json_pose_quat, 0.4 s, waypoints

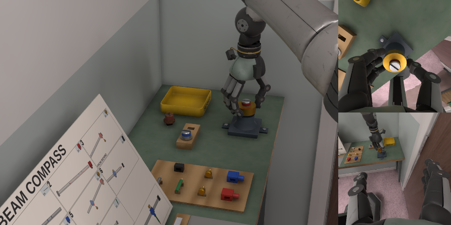R 464 -298 296, 65 58 -50, 68 -74 2, 126, tips 0 -75 145, 23 74 147, 0 74 147, -23 74 147. L 656 53 73, 0 1 -100, -5 -100 -1, 54, tips 0 36 145, 23 -28 146, 0 -36 147, -23 -28 146. Base. Camera -457 796 778, 80 -37 -48, -43 -90 -2
{"right": {"position": [0.464, -0.298, 0.296], "rotation": [0.173, -0.804, -0.319, -0.471], "gripper": 0.126, "thumb": [0.000, -0.075, 0.145], "index": [0.023, 0.074, 0.147], "middle": [0.000, 0.074, 0.147], "ring": [-0.023, 0.074, 0.147]}, "left": {"position": [0.656, 0.053, 0.073], "rotation": [0.003, -1.000, 0.025, -0.001], "gripper": 0.054, "thumb": [0.000, 0.036, 0.145], "index": [0.023, -0.028, 0.146], "middle": [0.000, -0.036, 0.147], "ring": [-0.023, -0.028, 0.146]}, "base": [0.000, 0.000, 0.000]}

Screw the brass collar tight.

{"left": {"position": [0.658, 0.053, 0.073], "rotation": [0.005, -0.984, -0.181, 0.001], "gripper": 0.059, "thumb": [0.000, 0.040, 0.145], "index": [0.023, -0.036, 0.147], "middle": [0.000, -0.037, 0.147], "ring": [-0.023, -0.037, 0.146]}}
